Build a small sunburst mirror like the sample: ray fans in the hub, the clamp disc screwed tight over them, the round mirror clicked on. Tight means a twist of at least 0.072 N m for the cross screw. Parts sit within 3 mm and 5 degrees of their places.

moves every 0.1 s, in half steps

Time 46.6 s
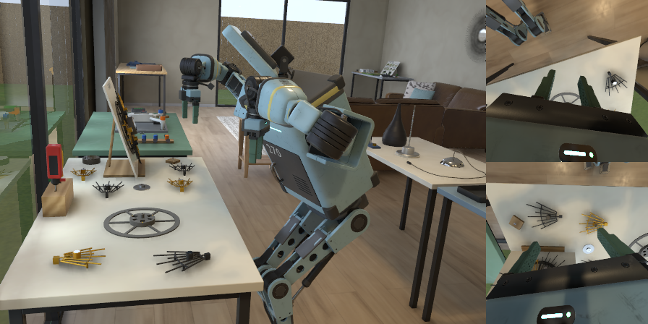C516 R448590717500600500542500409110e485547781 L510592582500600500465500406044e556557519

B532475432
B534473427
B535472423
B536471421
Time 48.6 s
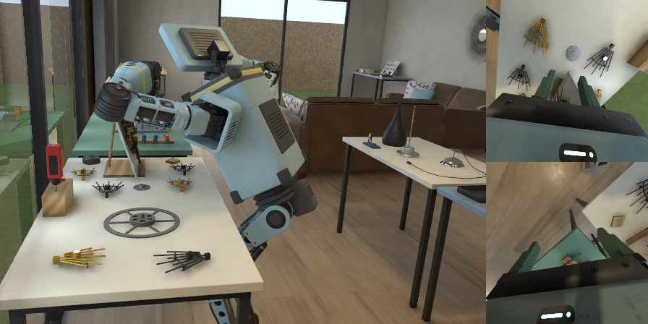C516 R463590814500600500468500405110e536546835 L415592673500600500410500457044e401557601

hold
hold
hold
L497502497
L473514488501506501500
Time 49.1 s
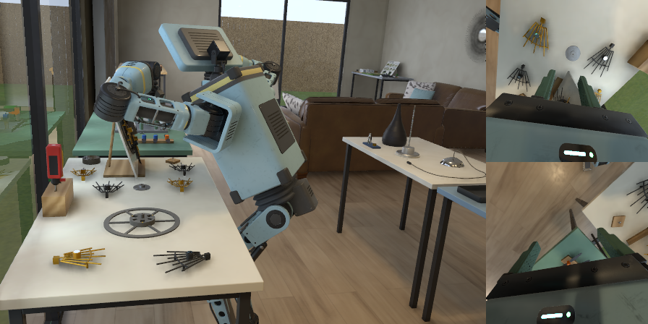C516 R463590814500600500468500405110e536546835 L415592674500600500410500457044e401557600

L444526477504512501500
L416540469506520503500
L398552468507526504500
L388558475509530503500
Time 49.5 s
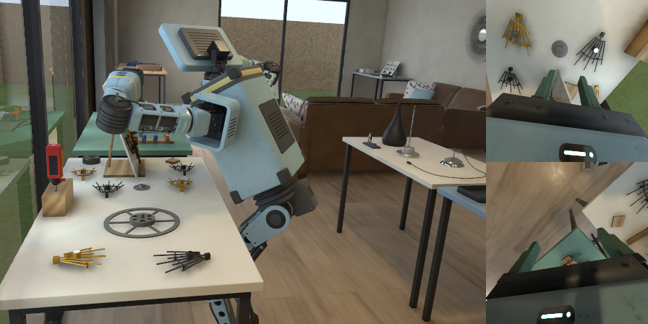C516 R463590814500600500468500405110e536547835 L398600668499600504405500470044e405566592

L384560488510534504500e508534486
L384564505510536504500e493530507
L386564521510538504500e479528527
L392566540511540503500e470530543
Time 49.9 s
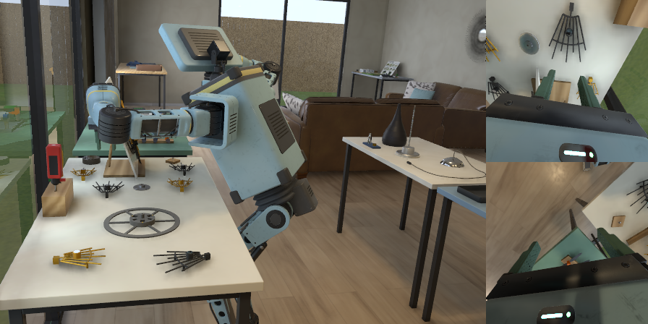C516 R463590814500600500468500405110e536546835 L373613668500599512400501496044e404574592

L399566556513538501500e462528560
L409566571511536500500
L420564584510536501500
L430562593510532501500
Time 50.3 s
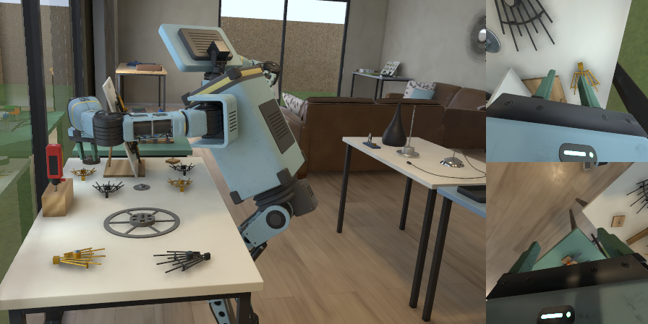C516 R463590814500600500468500405110e536547835 L353627682506598520403501524044e395580609

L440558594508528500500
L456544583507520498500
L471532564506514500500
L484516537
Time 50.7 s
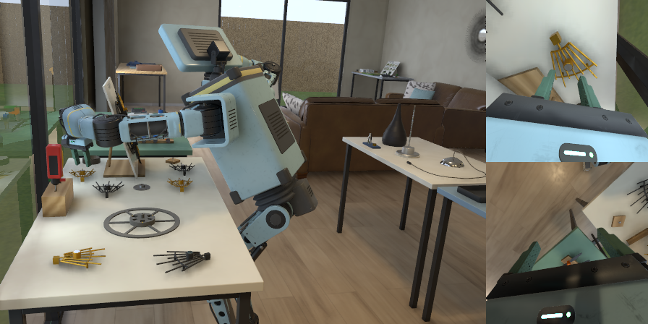C516 R463590814500600500468500405110e536547835 L343638699511597523408501539044e390586629

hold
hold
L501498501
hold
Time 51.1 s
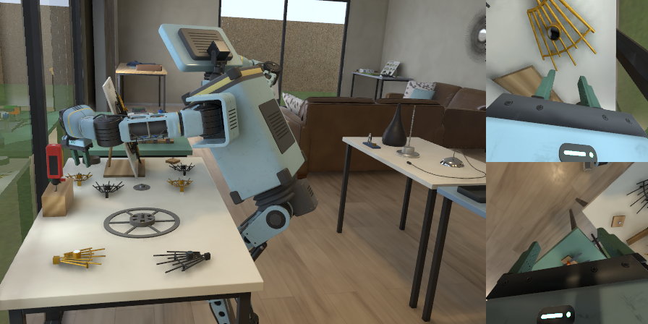C516 R463590814500600500468500405110e536547835 L342638700510597524408500540044e390586631

hold
L502498472492484503500
L503496442483466506500e506482450
L506494422477450506500e509476442
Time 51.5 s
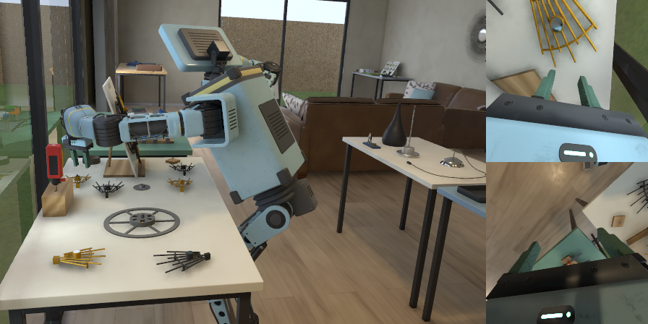C516 R463590814500600500468500405110e536547835 L343638694505598519404500528044e390585626

L507494418473442505500
L507496423475450500500
L507498438480462500500
L505498463489478500500
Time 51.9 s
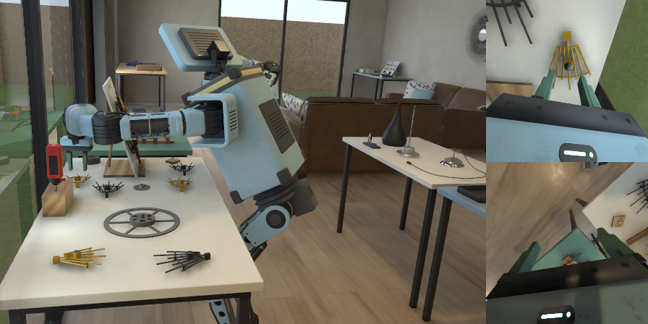C516 R463590814500600500468500405110e536547835 L344637678500600502400500491044e392581616

L501500487
hold
hold
L500516500501500499500
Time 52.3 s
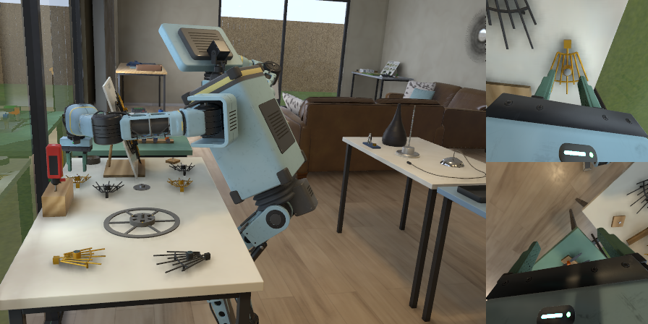C516 R463590814500600500468500405110e536547835 L345637677500600500401500488044e393581616

L499530499503500500500
L499534499503500500500
L500528500
L501520501
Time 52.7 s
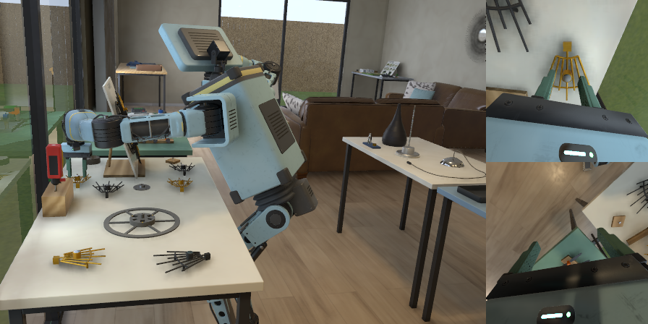C516 R463590814500600500468500405110e536546835 L344643676500600501401500488044e393584616

L500514500500500500460
L500508500500500500460
L500504500500500500460
L500502500500500500472
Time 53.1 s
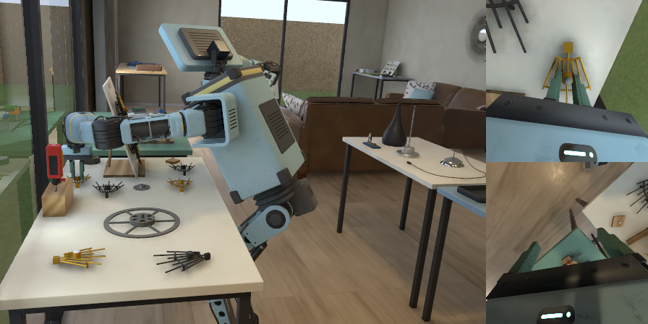C516 R463590814500600500468500405110e536546835 L344645676500600502401500488019e393585616

hold
hold
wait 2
L501472496
L508442489500496500500e503470483
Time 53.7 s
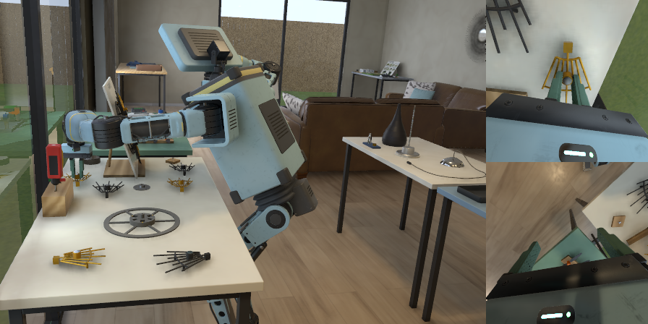C516 R463590814500600500468500405110e536547835 L345641676500600501401500487018e393585615

L528432463501488501500e515466450
L554444435501484499500e532472417
L582466429501480499500e545484404
L602484446500478497500e549492411
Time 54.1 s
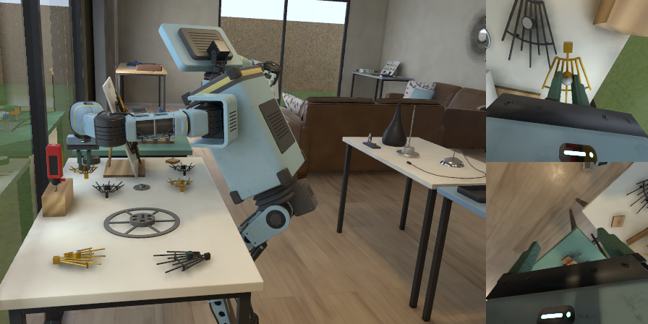C516 R463590814500600500468500405110e536547835 L359631663499600502403500475018e399579600

L613496489500478497500
L612496530500478497500
L596498548501484499500
L572498544501488499500
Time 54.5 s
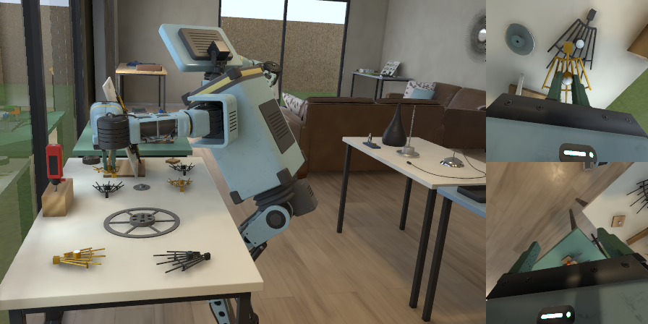C516 R463590814500600500468500405110e536547835 L380631669499600502408500462018e404579593

L540500528
hold
hold
L500500500
B500500501
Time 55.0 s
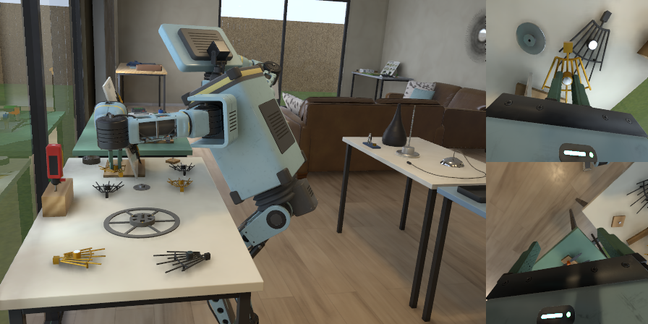C516 R463590814500600500468500405110e536547835 L383631671500600502408501460018e402579595

B499502508
B498507520
B496511535
B495515548
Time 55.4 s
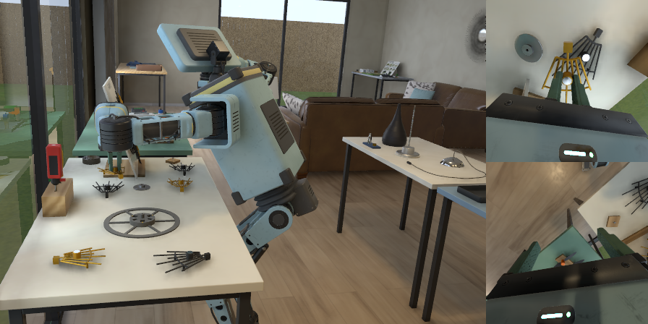C516 R456591809500600500473500404110e528547834 L385631661500600502411501455018e408579586

B493519558
B492521566
B492522571
B492522573
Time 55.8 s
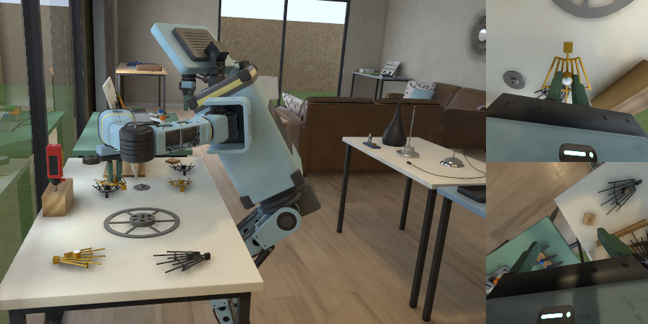C516 R436590787500600500493500400110e502547826 L395631628499600502421501438018e432579560

B492522571
B492521566
B493518559
B494515549
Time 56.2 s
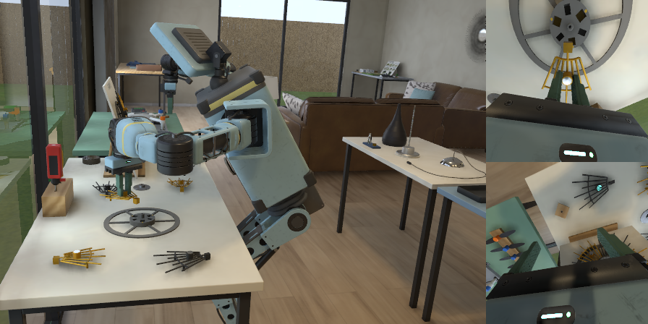C516 R420590760500600500513500401110e476546812 L411631597499600502435501424018e462579537

B496511536
B498507522
hold
hold
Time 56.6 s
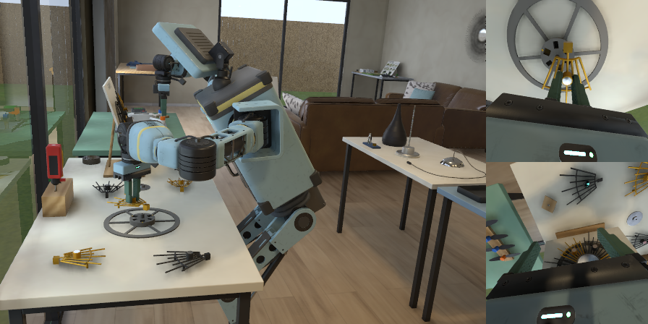C516 R415590750500600500520500402110e468546806 L419631586499600502441501419018e474579530

hold
hold
hold
hold
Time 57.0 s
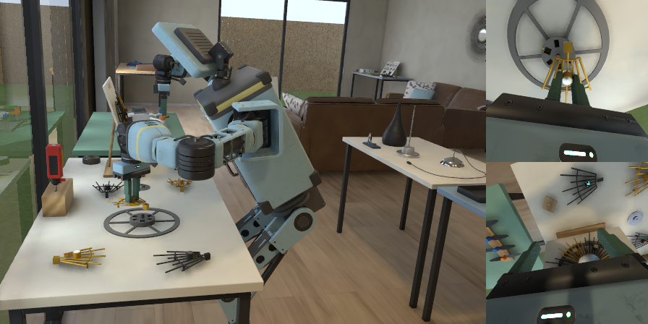C516 R415590751500600500520500402110e468547806 L419631587499600502441501419018e474579531

hold
L497500503
L482504513500496500500
L465508528500492500500
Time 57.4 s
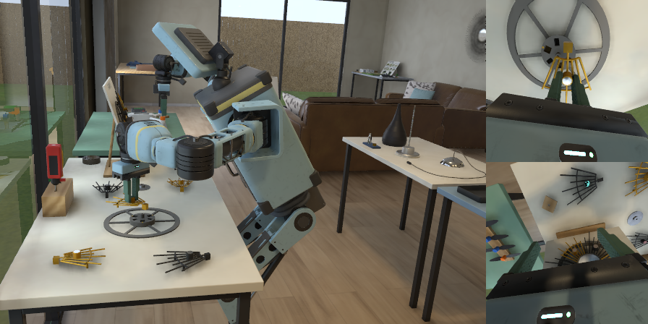C516 R415590751500600500520500402110e468547806 L417631588499600502442501419018e472580532

L451518539500490500500
L447528541500488500500
L465536528500490500500
L486538512499494501500
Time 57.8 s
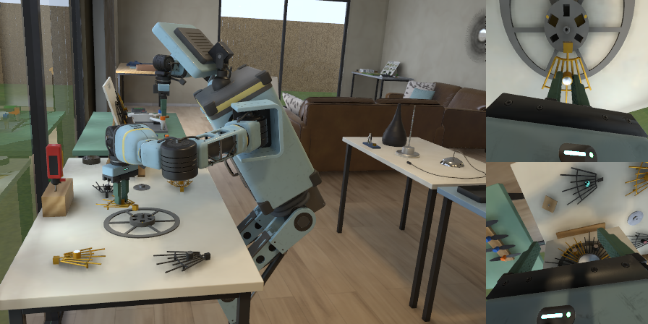C516 R415590751500600500520500402110e468547806 L408637595500600501449501414018e461583538

L497524503
hold
L500500500
hold
hold
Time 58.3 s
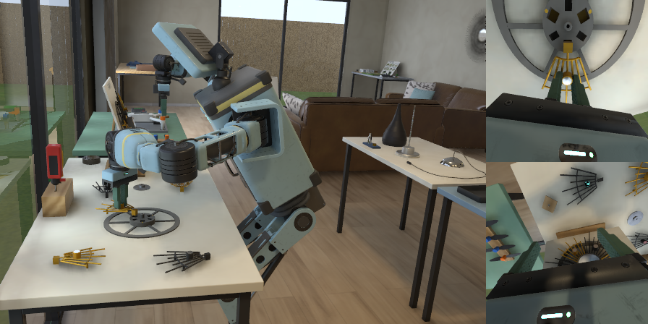C516 R415590751500600500520500402110e468547806 L407640595499600501450500414018e461584539

L501500499500498500500
L503502500
L503506500500498500500
L501508499
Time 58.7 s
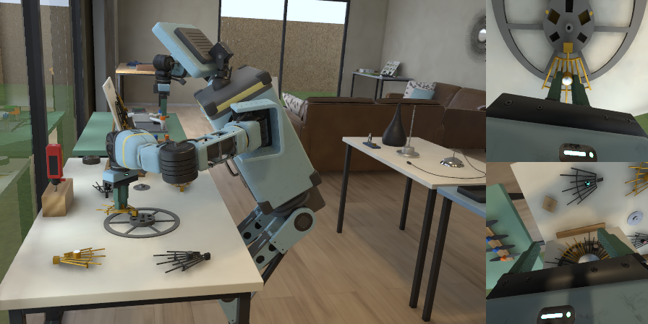C516 R415590751500600500520500402110e468547806 L408641595499600501451500413018e461585539

L500510500
L500510500
L500510500
L500510500
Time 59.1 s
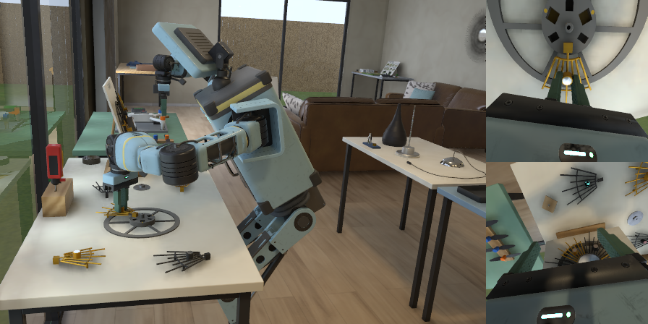C516 R415590751500600500520500402110e468547806 L408643595499600501451500413018e461586539

L500508500
L500506500
hold
hold
hold
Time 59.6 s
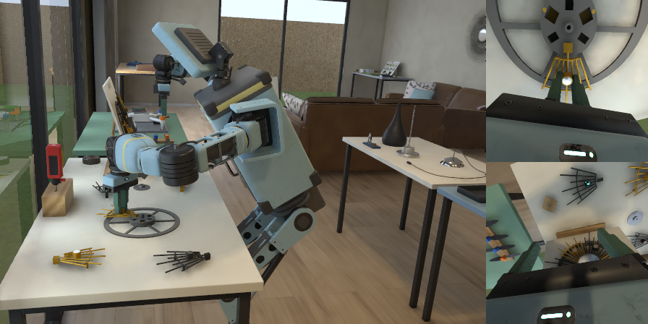C516 R415590751500600500520500402110e468547806 L408644595499600501451500413018e461587539

L500500500500500500527
hold
hold
hold
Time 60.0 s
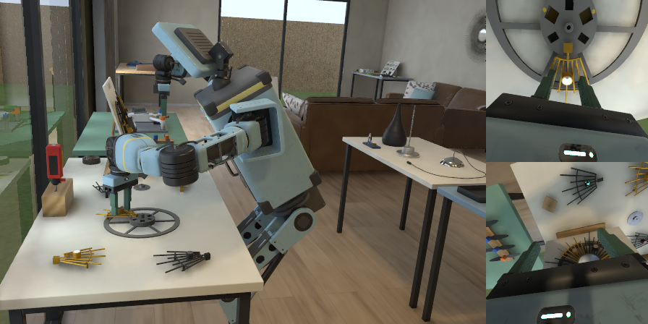C516 R415590751500600500520500402110e468547806 L408644595499600501451500413045e461587539

hold
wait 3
L500474500e499482499
L496448507e492474503
L482442536500504500500e468474522
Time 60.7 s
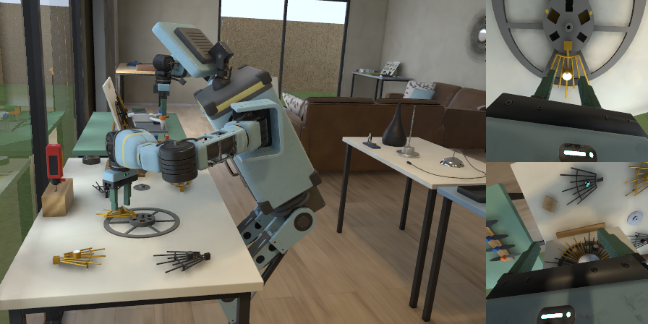C516 R415590751500600500520500402110e468546806 L407638596499600501451500413045e461583539

L469454570500506500500e441480546
L456472591500506500500e426488568
L451492600499508499500e424500582
L451504603499508499500e429502588
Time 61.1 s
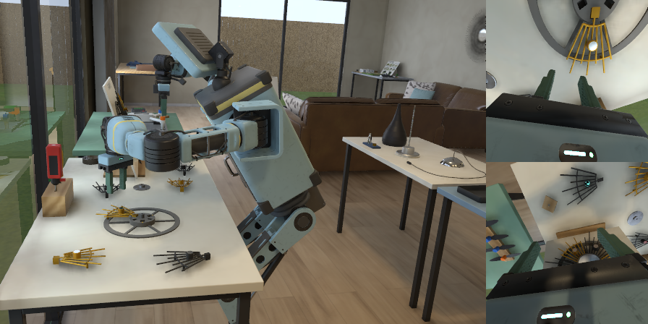C516 R415590751500600500520500402110e468546806 L399632614500600501446500416045e446581552

L452512604500508500500e437504592
L451514603501508501500e444508596
L452514601500510500500e451506600
L454512597500508500500e459502600
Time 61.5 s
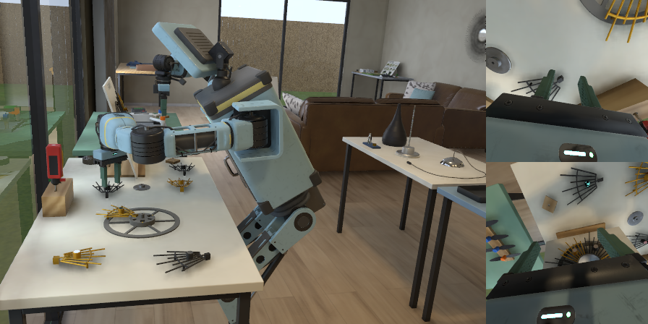C516 R415590751500600500520500402110e468547806 L388635636501600501441501419045e433582574

L456512591500506503500
L465510574500504503500
L474508553500504500500
L486504526
